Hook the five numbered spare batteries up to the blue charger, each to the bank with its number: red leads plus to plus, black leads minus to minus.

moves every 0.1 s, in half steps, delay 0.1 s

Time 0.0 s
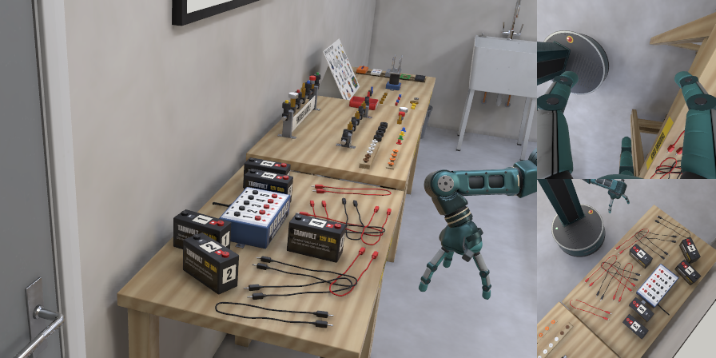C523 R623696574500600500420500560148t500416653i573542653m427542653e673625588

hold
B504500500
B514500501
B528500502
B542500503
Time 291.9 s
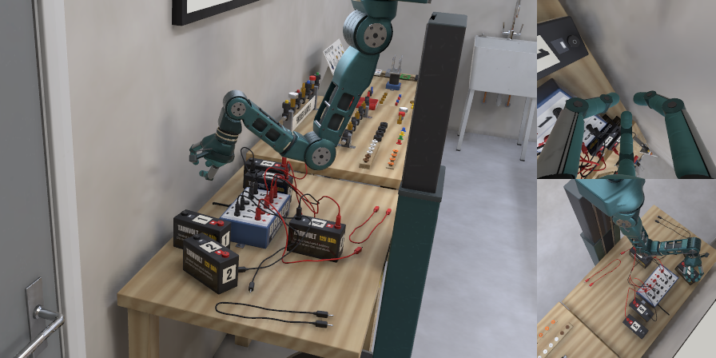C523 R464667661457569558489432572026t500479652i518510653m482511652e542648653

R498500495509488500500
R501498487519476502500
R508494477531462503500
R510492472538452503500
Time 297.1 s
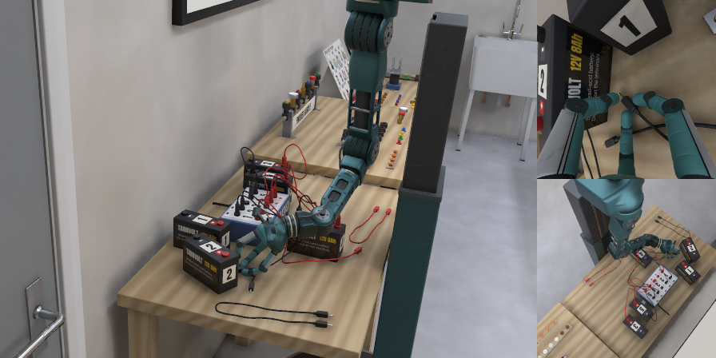C523 R495718612434574485572567516023t500479652i517510652m483510652e575651670

hold
Rt500502500i500500501m500500501
Rt500504500i497498501m503499501
Rt500504500
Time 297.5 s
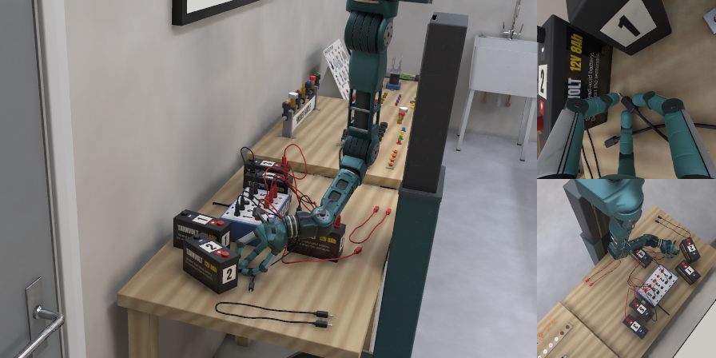C523 R495718612434574485572568516020t500480652i515509652m484509652e575651670

Rt500504500i497498501m503498501
Rt500504500i501501500m499501500
Rt500504500m498501500
R500506500t500504500m498501500
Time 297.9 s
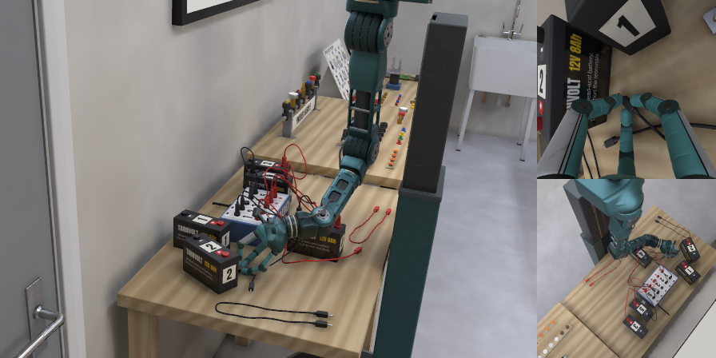C523 R495718612434574485572568516014t500486652i514508652m486508652e575651670

Rt500504500i501501501
Rt500504500i502501501
Rt500505500
Rt500505500m498501501
Rt500501499i499500500m501500500
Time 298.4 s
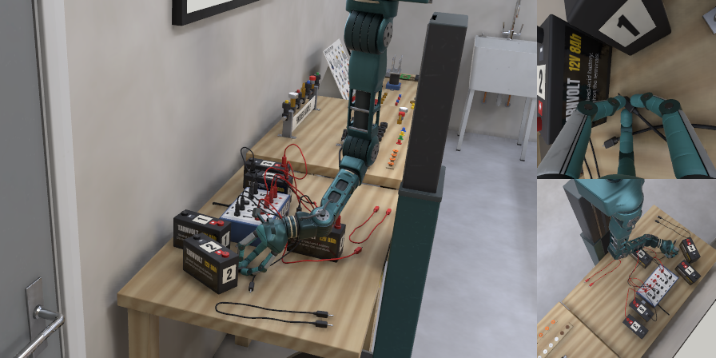C523 R495718612434574485572568516011t500491653i514508651m486508651e575651670

Rt500504497i494496498m506497498
hold
Rt500505497i493496497m506497497
R502496501t500505498i493496497m507496497
R502488501t500506498i492496496m508496496
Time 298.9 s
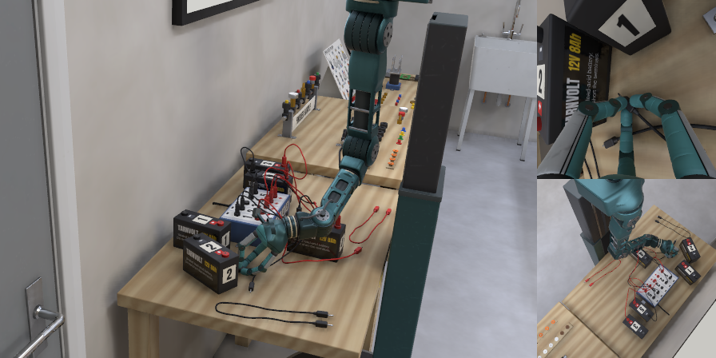C523 R495718612434574486572567516008t500493651i513507651m487507651e575651670

R500476500t500505498i490495495m510495495
R500468500t500504498i489494494m511494494
R500472500t500504497i487494493m512494493
R500482500t500505497i486493492m513493492
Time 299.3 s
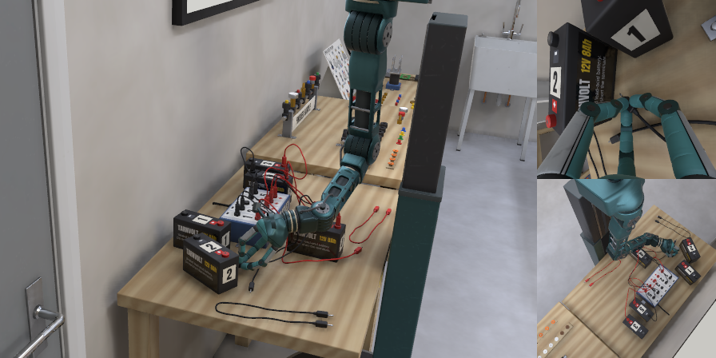C523 R496713612434574486572567516006t500495650i512507651m487507651e576650673

R500490500t500506497i485493492m514493492
Ri484493490m515493491
Ri484493490m516493491
Ri484493490m516493491
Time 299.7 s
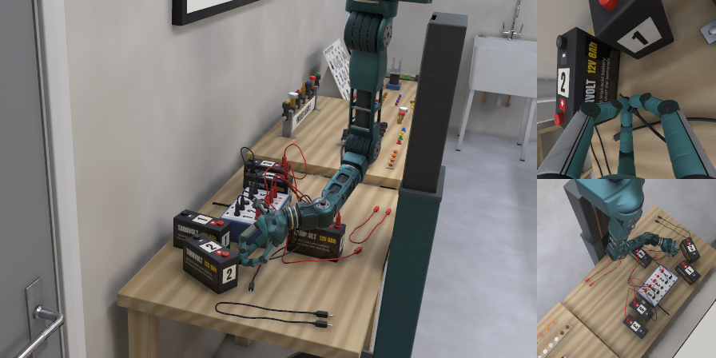C523 R496711612434574486572567516005t500496650i512507651m488507651e577650673

Ri484493491m516493491
Ri484493491m516493491
R499496502i484494491m516493491
R500476504494506504500i483494491m517494491
R500450509487514510500t500504498i483494491m517494491
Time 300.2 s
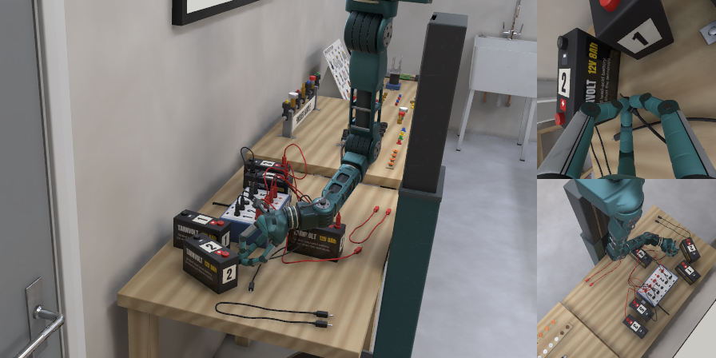C523 R495711612434574486572567516005t500496650i512507651m488507651e577650673

R498422519477524512500i483494491m517494491
R493404530470536513500i483494490m517494491
R488400543463546510500i483494490m517494491
R483410549459550508500i482495490m517494491
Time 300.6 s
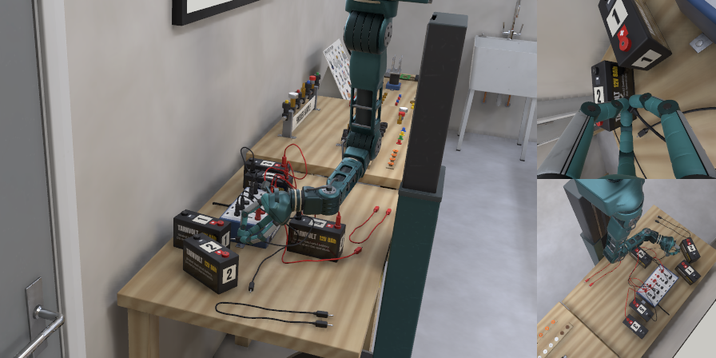C523 R494691618425565488566573483005t500496650i512507651m488507651e578649679

R479426554459552504500i482495490m517495490
R478440556458554501500i482495490m518495490
R477452553459554499500i482495490m518495490
R477462553457554499500t500503498i482495489m518495490
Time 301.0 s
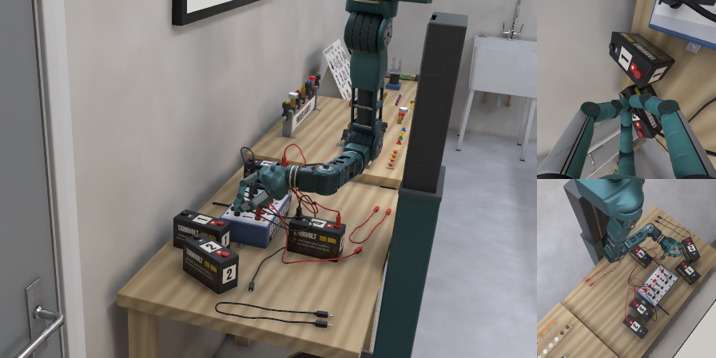C523 R490679629421562497553564445005t500496650i512507651m488507651e579649678

R476470551457552499500i482495489m518495490
R476476546456552500500i482495490m518495491
R473482541454550500500t500503499i482496491m518495491
R471488537452548499500i482496490m518495490
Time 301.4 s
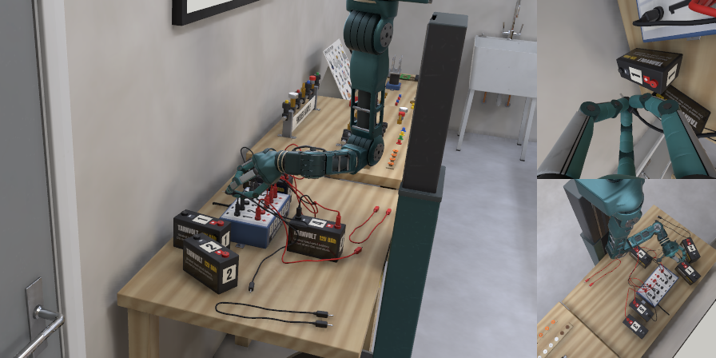C523 R485673640423563506523537410005t500495650i512507651m488507651e577651669

R466490533452548501500i482495490m518495490
R461492529451548503500t500502499i481495490m519495490
R457494523450546504500i481495490m519495490
R454494519450544504500i481496490m519495490
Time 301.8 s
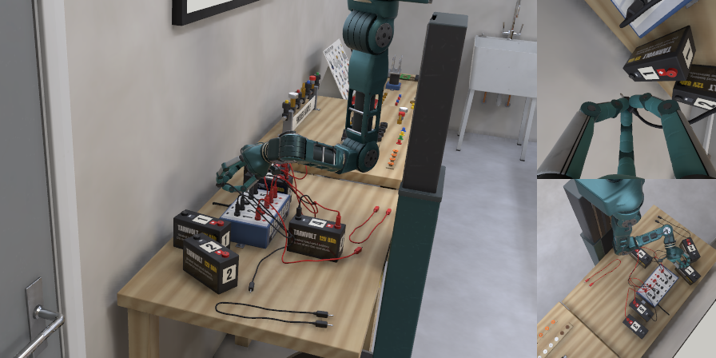C523 R477671646424565509490502401005t500495650i512507651m488507651e571652661

R451496513449542506500i481496490m518495490
R448496508448540508500i481496490m518495490
R447498501448540510500i481496489m519495489
R445500496447542512500t500501499i481496489m519495489
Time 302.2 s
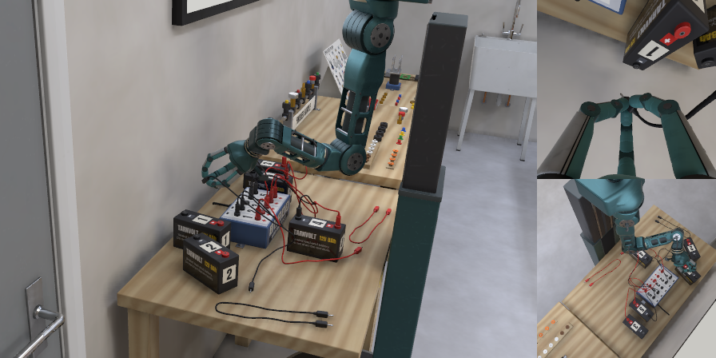C523 R466671648423564507463465414005t500495650i512507651m488507651e560651655

R447502492448542510500t500509495i486492492m514492492
R450506489448544508500
R454510484450546509500
R462516481454548506500t500507496
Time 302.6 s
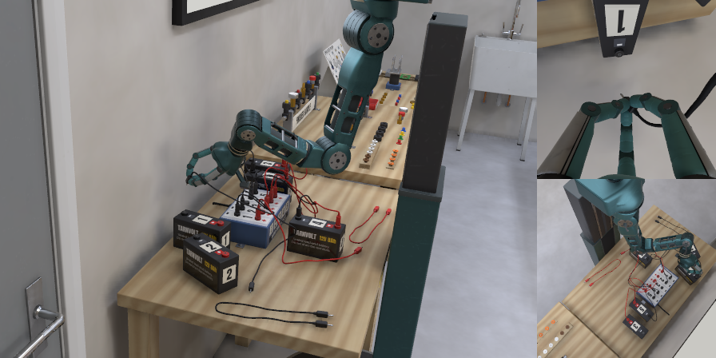C523 R457671646421561509446439443004t500497650i512507651m488507651e552650652

R471522481457552503500
R478526481462556501500
R487530485468560499500
R494530489471562496500
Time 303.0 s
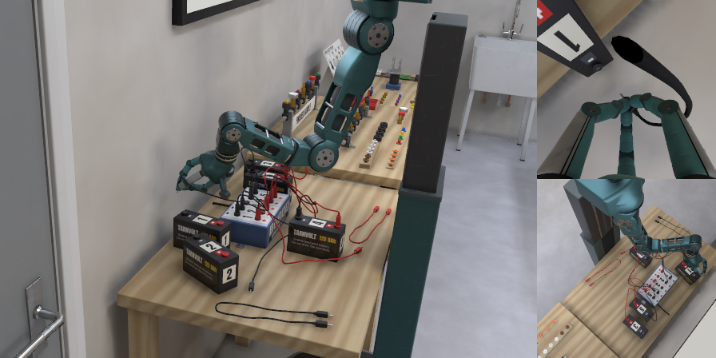C523 R451677643427564523433426492004t500497650i512507651m488507651e541647649

R500530491476564494500
R502526495484566493500
R504520500489566495500
R504512502491566496500
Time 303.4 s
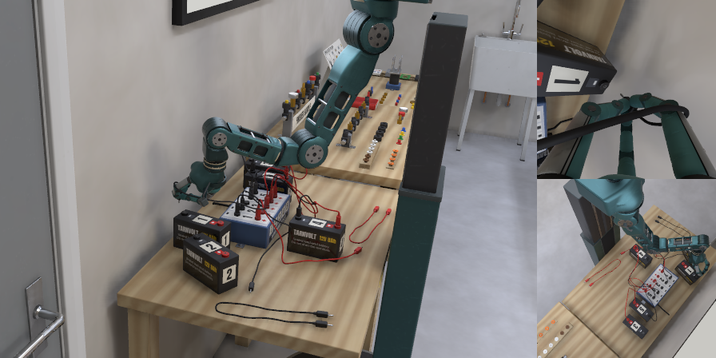C523 R452682642442570542435430528004t500497650i512507651m488507651e535644646

R498504504495568498500
R492494503496568500500
R490490502494568504500
R489488500492568508500
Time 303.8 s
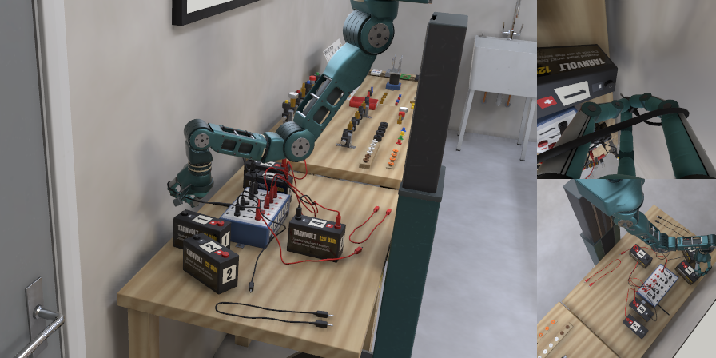C523 R452683643471573562459432561004t500497650i512507651m488507651e522637641

R495494498492568508500
R500502496492566508500
R501508498492562509500
R499510502493554510500
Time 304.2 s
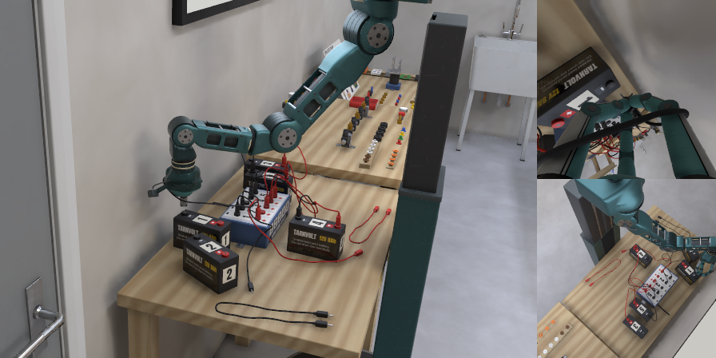C523 R452683642495575566491434574004t500497650i512507651m488507651e516632640

R498514504497532507500
R500516500499512502500
R500512500
hold
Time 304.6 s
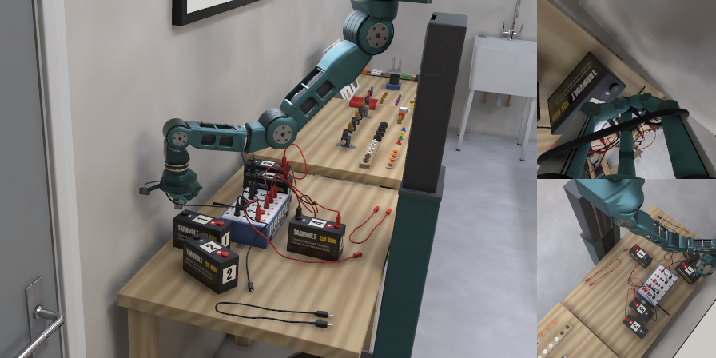C523 R452686643505576565509435576004t500497650i512507651m488507651e513629640

R500500500
hold
hold
hold
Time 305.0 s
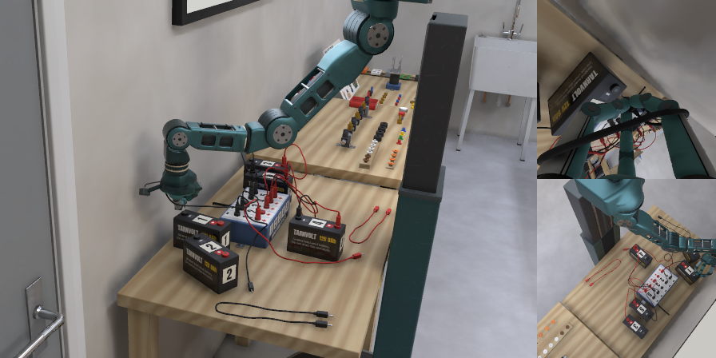C523 R452686643505576565508435576004t500497650i512507651m488507651e513629640

hold
R501508498
R500520496497500501500
R500526496
R501522498
